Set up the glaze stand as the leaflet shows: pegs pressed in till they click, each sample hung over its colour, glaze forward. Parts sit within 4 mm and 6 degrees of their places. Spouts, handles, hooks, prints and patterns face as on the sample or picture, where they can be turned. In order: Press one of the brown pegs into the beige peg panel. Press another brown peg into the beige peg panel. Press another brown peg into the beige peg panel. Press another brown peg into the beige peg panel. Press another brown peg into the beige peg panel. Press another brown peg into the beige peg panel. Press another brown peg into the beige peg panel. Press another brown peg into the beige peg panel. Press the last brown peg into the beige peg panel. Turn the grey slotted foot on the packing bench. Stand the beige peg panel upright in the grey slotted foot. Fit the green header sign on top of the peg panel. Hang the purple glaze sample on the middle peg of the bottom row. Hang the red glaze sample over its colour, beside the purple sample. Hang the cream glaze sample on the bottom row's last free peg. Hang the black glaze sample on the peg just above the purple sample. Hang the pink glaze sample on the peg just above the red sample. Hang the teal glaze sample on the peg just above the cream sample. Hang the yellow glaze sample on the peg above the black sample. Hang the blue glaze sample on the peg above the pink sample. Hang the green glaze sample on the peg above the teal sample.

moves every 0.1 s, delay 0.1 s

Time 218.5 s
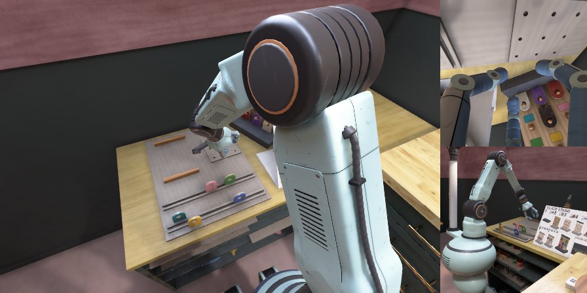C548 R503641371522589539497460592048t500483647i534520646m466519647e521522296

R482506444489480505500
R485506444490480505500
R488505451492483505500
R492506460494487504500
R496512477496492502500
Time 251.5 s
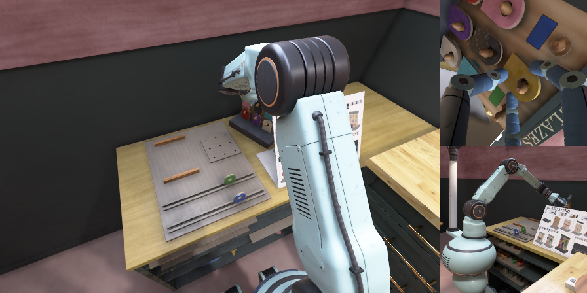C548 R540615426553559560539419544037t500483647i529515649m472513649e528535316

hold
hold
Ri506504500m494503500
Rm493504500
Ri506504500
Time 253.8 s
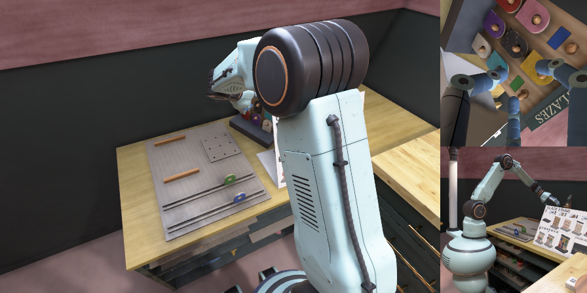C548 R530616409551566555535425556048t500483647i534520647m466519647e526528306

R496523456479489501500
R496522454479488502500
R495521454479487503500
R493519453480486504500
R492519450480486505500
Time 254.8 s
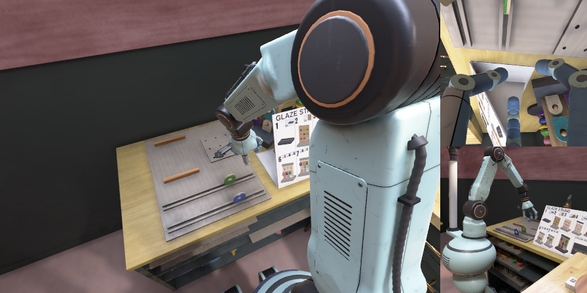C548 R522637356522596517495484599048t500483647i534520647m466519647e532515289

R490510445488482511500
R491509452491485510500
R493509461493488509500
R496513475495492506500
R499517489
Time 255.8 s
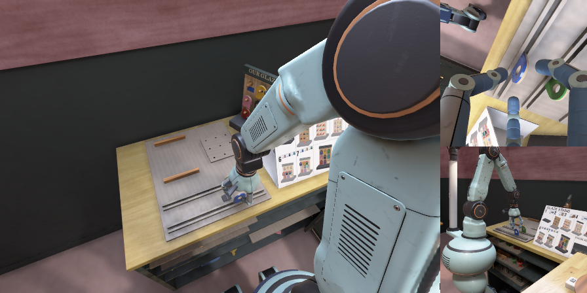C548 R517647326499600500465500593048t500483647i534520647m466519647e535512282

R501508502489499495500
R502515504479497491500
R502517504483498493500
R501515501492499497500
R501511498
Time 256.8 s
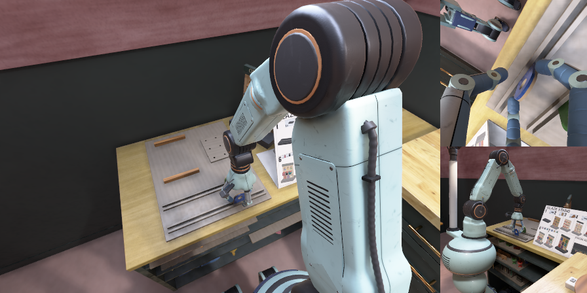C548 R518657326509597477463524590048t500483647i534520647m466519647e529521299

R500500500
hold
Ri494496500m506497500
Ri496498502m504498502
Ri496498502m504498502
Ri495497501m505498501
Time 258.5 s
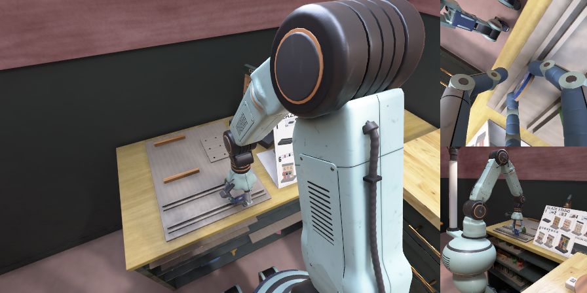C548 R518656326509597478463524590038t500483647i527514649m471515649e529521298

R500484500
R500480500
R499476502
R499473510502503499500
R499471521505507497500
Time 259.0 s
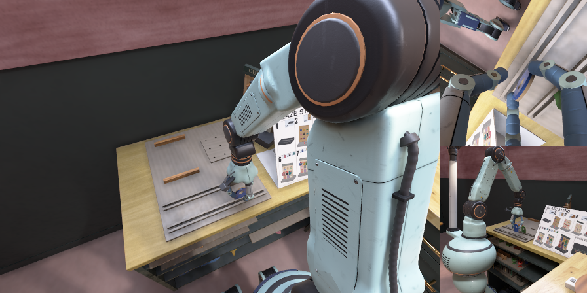C548 R518646327509597478463524590038t500483647i528514649m471515649e531517292

R498471537509511495500
R497473549512514494500
R497475554513517494500
R497476555514518494500
R497477555515517494500
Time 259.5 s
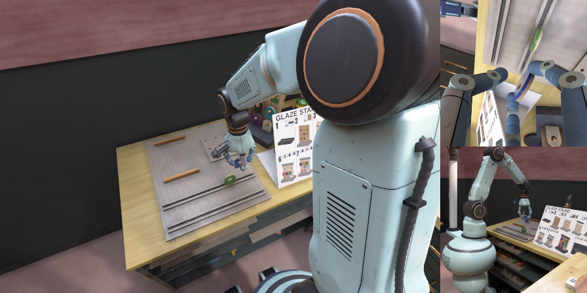C548 R517631350515599494489508599038t500483647i528514649m471515649e532516289

R497478555515517495500
R497479556516517497500
R497481557516517497500
R497485557515517498500
R497487557515517498500
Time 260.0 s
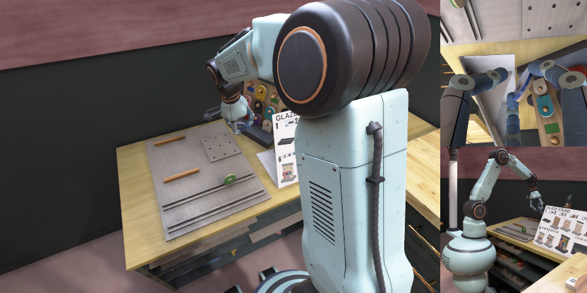C548 R515619381523596514521481596038t500483647i528514649m471515649e529521298

R498489558516517499500
R498490559517517499500
R500492557517517500500
R502493553516516500500
R506496546514513500500
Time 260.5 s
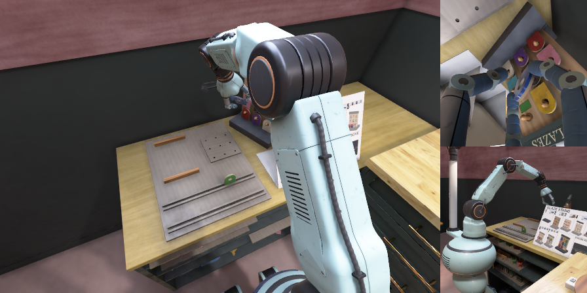C548 R515613413532590531549456575038t500483647i528514649m471515649e524534313

R509499537511510501500
R512503527507505501500
R512506518503501500500
R508504509
hold
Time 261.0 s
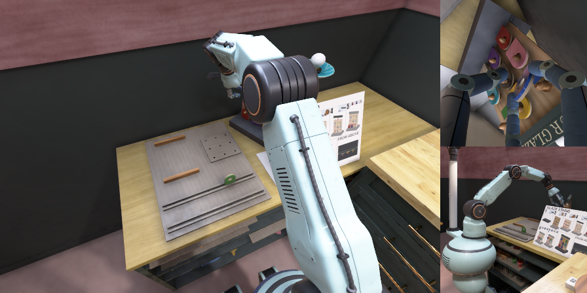C548 R520614429536585538559448562038t500483647i528514649m471515649e524545323

hold
hold
R503499506501502500500
R507499511502503501500
R509500512503502499500
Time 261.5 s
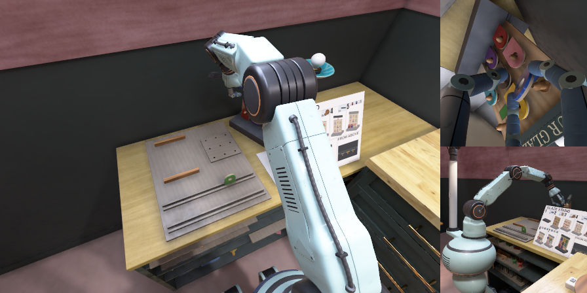C548 R521613430536585539560447561038t500483647i528514649m471515649e524547324

R509500510505501495500
R508502508511501488500
R507505507517501481500
R504507506521500478500
R503507506521499478500
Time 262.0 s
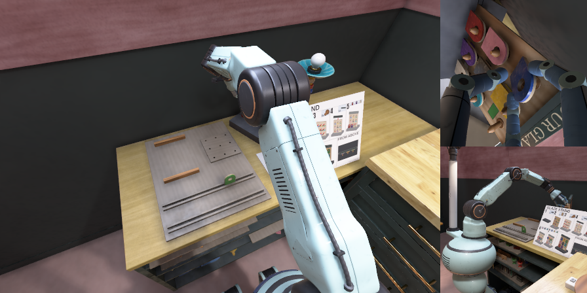C548 R527614436553567552548426547038t500483647i527513649m471515649e522548325

R503507506520499479500
R502506505518500482500
R501504503512500487500
hold
R499499498493500506500
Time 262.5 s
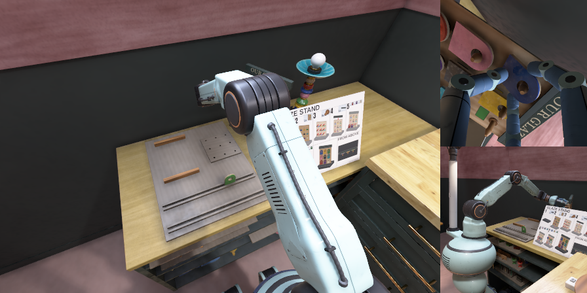C548 R528616438568530567521405522037t500483647i526513649m471515649e516555326

R498496496484500515500
R498494496482500517500
R499495497485500515500
R499498499491500509500
R499501500
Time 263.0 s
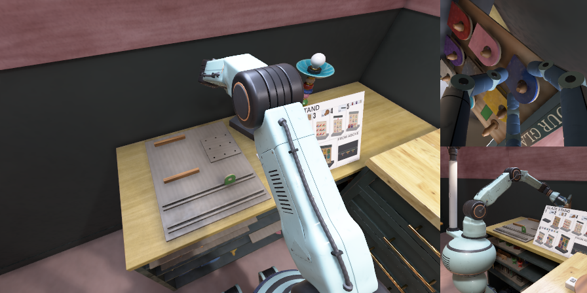C548 R527615436557560556542420543037t500483647i526513649m471515649e520550324

hold
hold
Ri506504500m496503500
Rm493504500
R500500500499500500500i506503500m493504500
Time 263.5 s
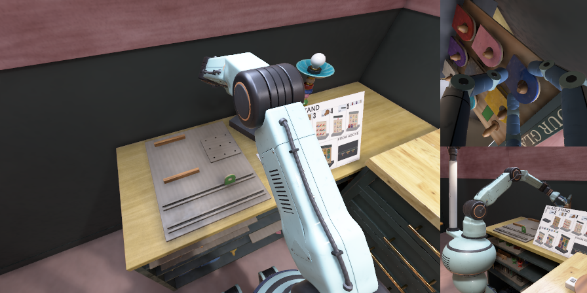C548 R527615436556561556542421544040t500483647i529514649m470517649e520550325

R500500500i506503500m496502500
Ri503502500m500500499
Ri501501499m502499499
hold
Ri500501499m500500499
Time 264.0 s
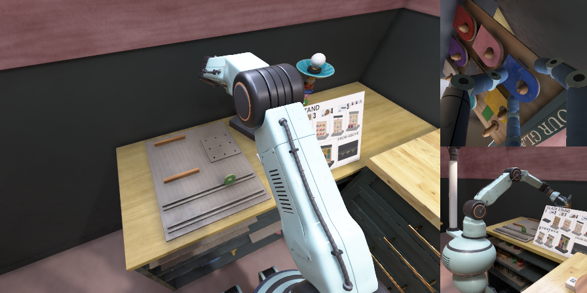C548 R527615436556562555542421545047t500483647i534518648m466519649e520550325

Ri500502499m500501499
Rm499501499
Rm499501499
hold
hold
R498498498
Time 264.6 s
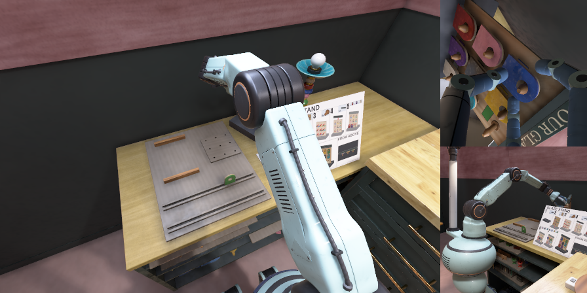C548 R527615436556562555542421545048t500483647i534519647m466519647e520550325

R496496495
R494495492
R492494489
R487493485
R484495481
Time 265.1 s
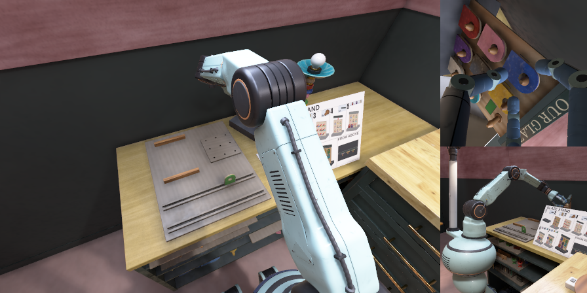C548 R524613432556561555542421545048t500483647i534519647m466519647e519547322

R485500478496498500500
R488507476492496500500
R493514473486492500500
R495521468481489501500
R497523464479488501500
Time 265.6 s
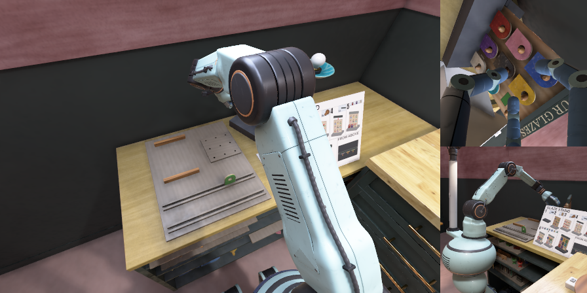C548 R517617419552569550537429560048t500483647i534519647m466519647e518540316

R497522463480488502500
R496521462480487503500
R496520460480486503500
R496519457481485504500
R495518456482485505500
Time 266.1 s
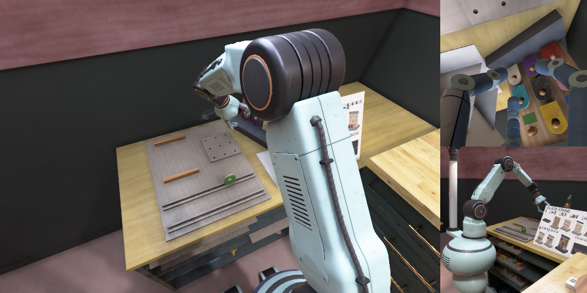C548 R515628399539585535522454586048t500483647i534519647m466519647e522531309

R495516455483485506500
R495515453483484507500
R494514450484483508500
R494513449485483509500
R494512447486483510500
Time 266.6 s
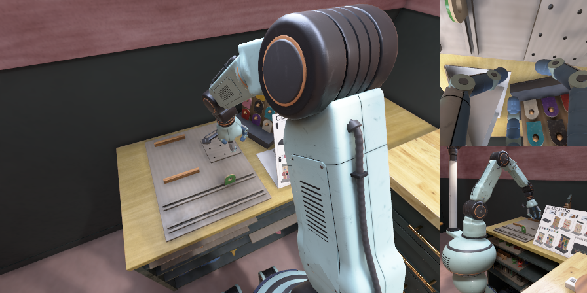C548 R511638371519597515494486599048t500483647i534519647m466519647e526523301

R495511446488483511500
R496509452491485510500
R497510459493487508500
R498514476495492505500
R499516491
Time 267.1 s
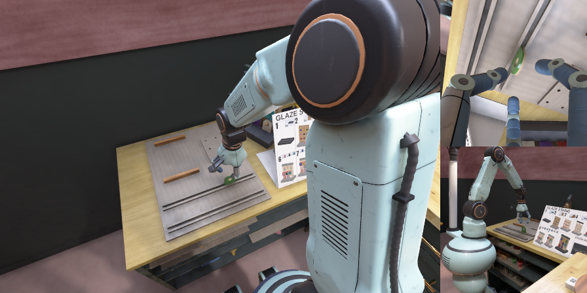C548 R508644345501600502467499595048t500483647i534519647m466519647e530517291

R500511498499500501500
hold
hold
hold
R502508502500497500500
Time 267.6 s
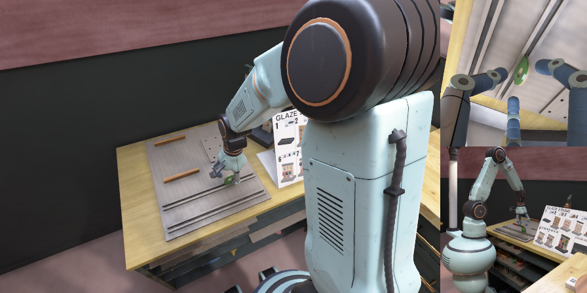C548 R508647344500600500467500594048t500483647i534519647m466519647e530518293

R505516503500495500500
R504518502
R502515501500499500500
R501512500500499500500
R500510500
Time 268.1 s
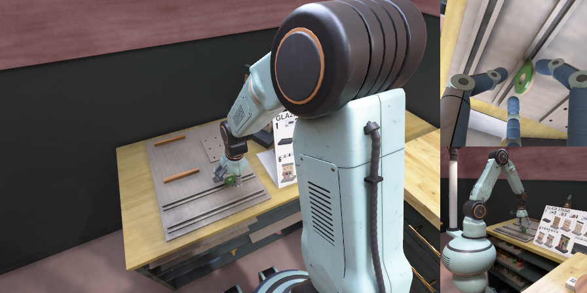C548 R510655345500600500462500593048t500483647i534519647m466519647e529521298

R500507500
R500505500
hold
hold
hold
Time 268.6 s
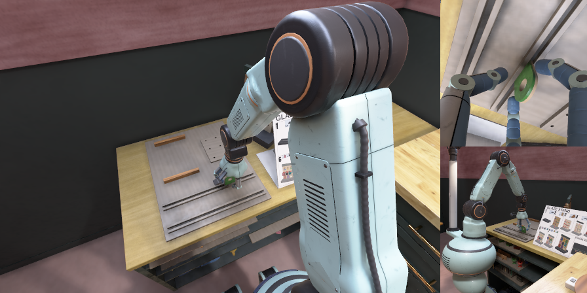C548 R510658345500600500462500592048t500483647i534519647m466519647e528523301

hold
Ri493496500m507496500
Ri496498502m504498502
Ri496498501m504498501
Ri495497501m505497501
Ri493496500m507497500
Rm507497500
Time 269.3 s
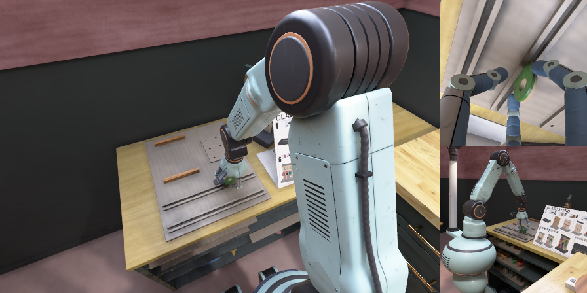C548 R510658345500600500462500592041t500483647i529517648m470517648e528523301

Ri492497499m508497499
hold
Rm508499498
hold
Ri493499498
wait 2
R500497499
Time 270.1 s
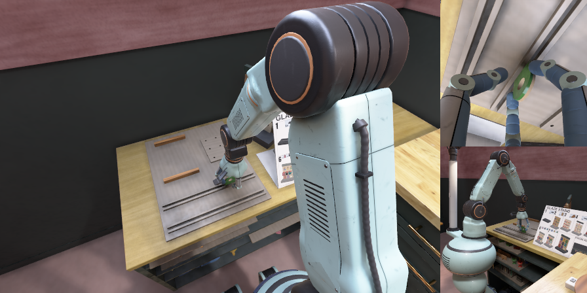C548 R510658345500600500462500592038t500483647i528514649m472515649e528523301

R500492499
R500487499
R500484499
R500480500
R500477502500501500500
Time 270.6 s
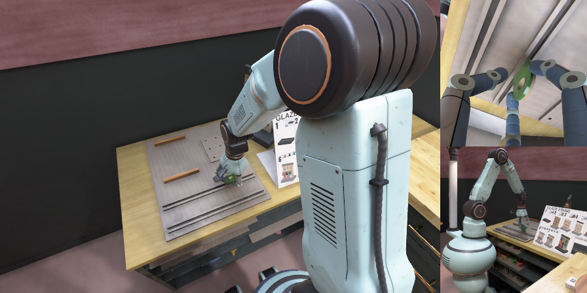C548 R510652344500600500462500592038t500483647i529514649m472515649e529520297

R502472510502504499500
R505467520504509498500
R508467533508514497500
R510470542511518496500
R512472545512520496500
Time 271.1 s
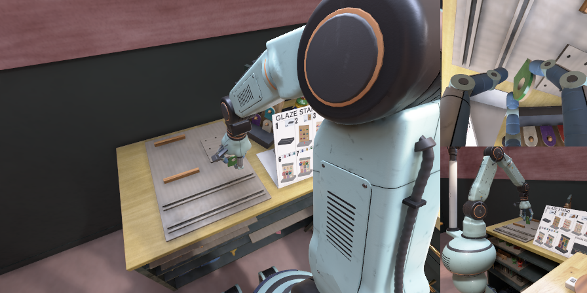C548 R512636355503600508477493597038t500483647i529514649m472515649e533516290

R514472545512521497500
R516474541512521497500
R517476538513521497500
R518479536513521498500
R519481534512521498500
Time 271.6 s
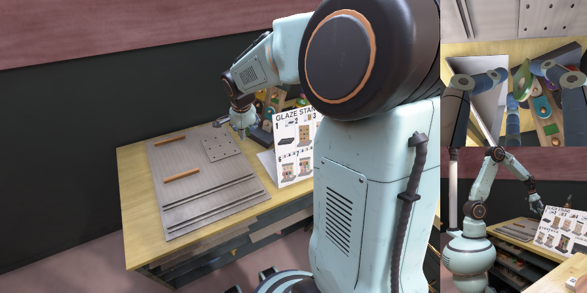C548 R521621378516595526515472595038t500483647i529514649m472515649e533516291

R520485532512521498500
R522488530512521498500
R523489529512520498500
R524490529512519498500
R522493526511516498500
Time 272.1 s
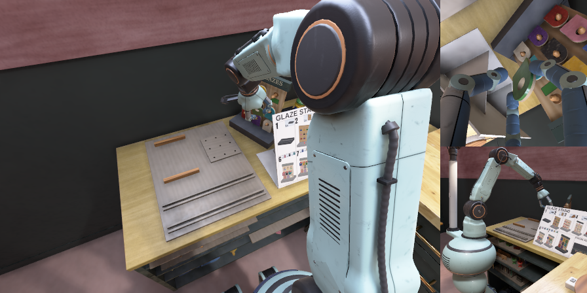C548 R533614396531588537547453574038t500483647i529514649m472515649e534519297

R522497524509513499500
R519501520506507500500
R514504516
R508503509
R502502502500500499500
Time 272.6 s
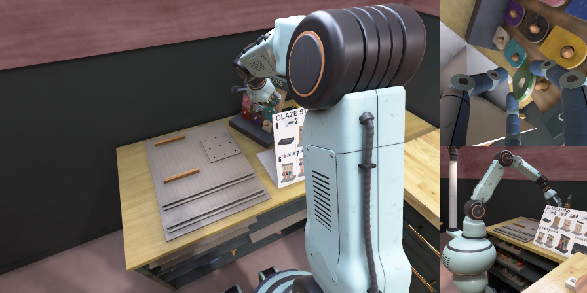C548 R543613407537583540557445561038t500483647i529514649m472515649e535524304

R500500499
hold
hold
hold
R505500505502500499500
R510500509503500499500
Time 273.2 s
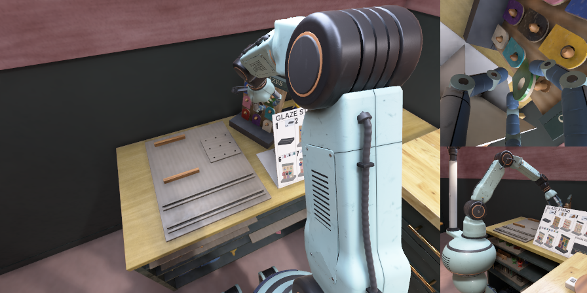C548 R544614407538583540557444561038t500483647i529514649m472515649e535524305

R511500511502500499500
R510500510503500498500
R509502508509501491500
R507504506516501484500
R505506506520500480500
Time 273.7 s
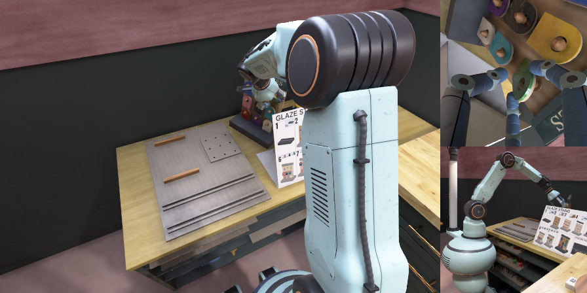C548 R549614412544577547553436555038t500483647i529514649m472515649e535526307

R505507506522500479500
R505507505521499480500
R503505504519499483500
R502504503513500488500
R501502501
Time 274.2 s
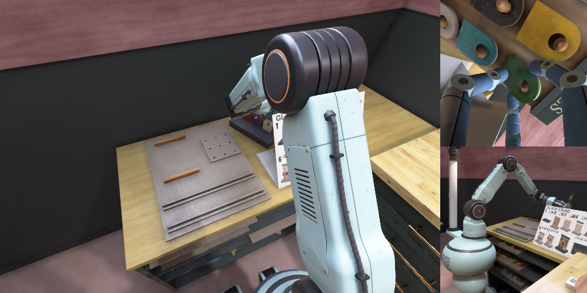C548 R553616416564536568525407526037t500483647i528514649m472515649e529533313

R500498498493501506500
R498495496482501516500
R497494497480500519500
R497495499484499516500
R498498501491499509500
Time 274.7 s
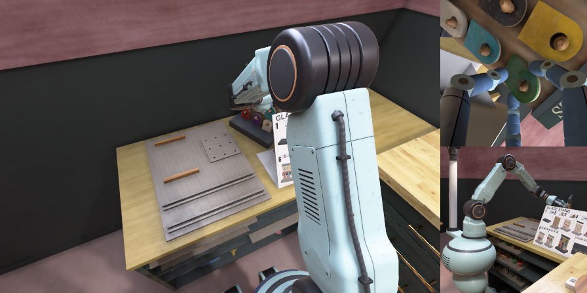C548 R552615414559554560537416539037t500483647i528514649m473515649e531529310

R498500501
R500502500499500501500
hold
R500500500
hold
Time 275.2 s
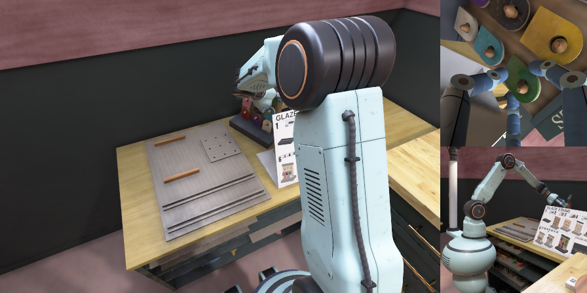C548 R551615414553564556544423546037t500483647i528514649m473515649e533528309

Ri506504500m494504500
hold
Ri507504500m494504500
Rm496502500
Ri501500500m499500500
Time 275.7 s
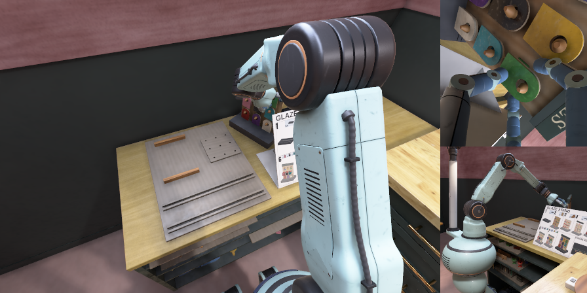C548 R551615414553564556544423546046t500483647i534518649m467519649e533528309

Ri499499500m501499500
hold
hold
Ri499501499m500500499
Ri500501499m499501499
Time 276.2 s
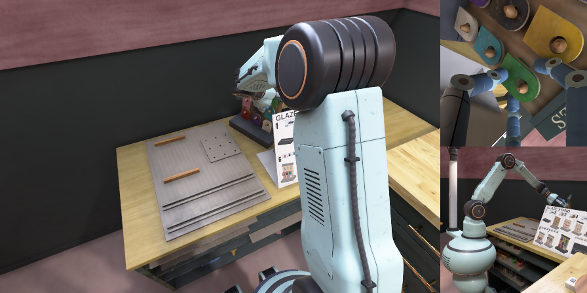C548 R551615414553564556544423546046t500483647i534517649m467518649e533528309

Ri500502499m499501499
Ri501502499m499501499
hold
hold
hold
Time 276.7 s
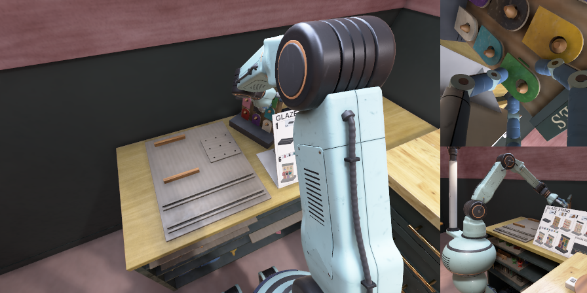C548 R551615414553564556544423546047t500483647i534519647m466519647e533528309

Rm500501500
hold
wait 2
R498498498
R495496496
R492495493
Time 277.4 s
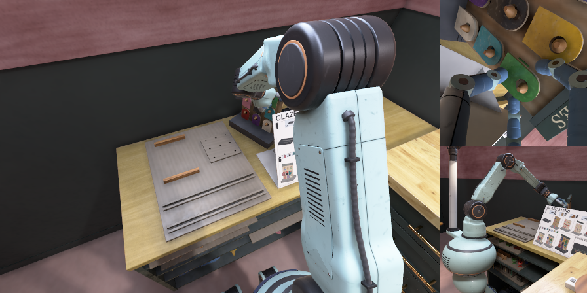C548 R550615414553564556544423546048t500483647i534520647m466520647e533527308

R491495491
R493495492501500499500
R495497494
R497499496501499499500
hold
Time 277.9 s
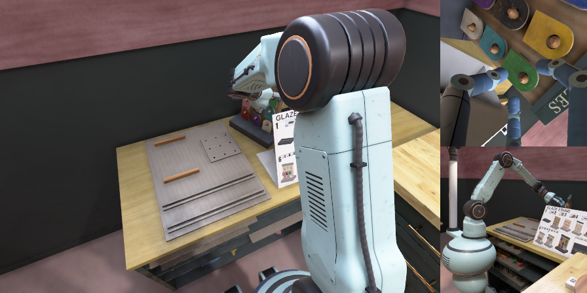C548 R547613410554563557543422546048t500483647i534520647m466520647e532525305

hold
hold
Rt500497500i489494500m511493500
hold
Rt500497500i489493499m511493499
Rt500500499i498499499m502499499
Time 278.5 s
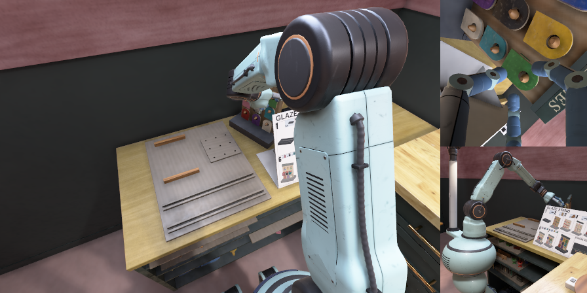C548 R547612410553562557542422545038t500481647i527516647m473515647e532525305

Rt500506498i494496497m506497497
Rt500499500i496498500m504498500
Rt500498501i497498501m503498501
Ri498499501m502499501
Rt500502499i498499499m502499499
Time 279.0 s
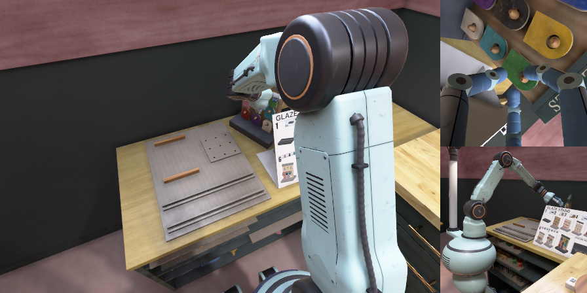C548 R547612410553562557542422545027t500481646i520512646m480511646e532525305

Rt500499500i498499500m502499500
Rt500499500
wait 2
R501500502
R503500504
R506500507
R507500508
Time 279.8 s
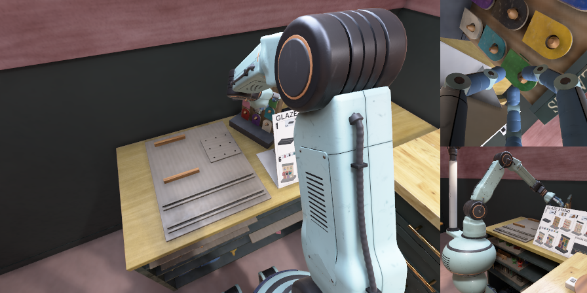C548 R547612411553562557542422545025t500479646i518510647m482510647e532525305

R507500507
R506500506
R504500504
hold
hold
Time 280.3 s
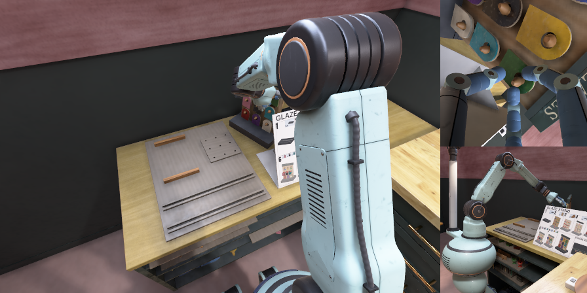C548 R550612414553562557542422545025t500479646i518510647m482510647e533527307

hold
R498500498
R495500495
R491500490
R488503487
